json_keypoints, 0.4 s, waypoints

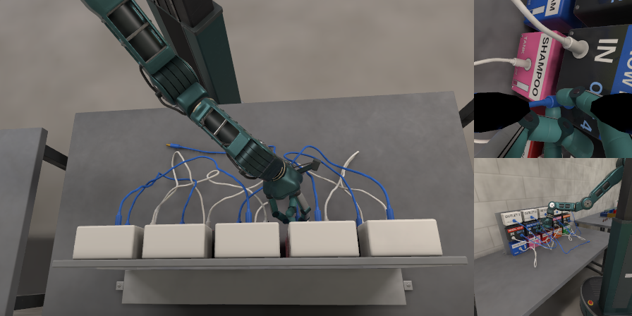R 108 637 928, 24 67 -70, 74 33 58, 20, tips 0 29 106, 12 7 152, -11 6 152. Base. Camera 243 693 1799, -16 -30 -94, -69 72 -11
{"arm": {"points": [78.7, 556.7, 1011.8, 93.1, 630.7, 916.3, 122.9, 644.0, 939.6], "thumb": [0.0, 29.3, 106.0], "index": [11.5, 6.7, 151.5], "middle": [-10.7, 6.2, 151.8]}, "base": [0.0, 0.0, 0.000]}

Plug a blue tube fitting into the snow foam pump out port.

{"arm": {"points": [87.6, 565.4, 1012.0, 102.5, 639.6, 916.9, 131.4, 652.6, 939.4], "index": [-10.3, -5.7, 136.7], "middle": [9.7, -5.7, 138.2]}, "base": [-0.1, 0.0, 0.000]}
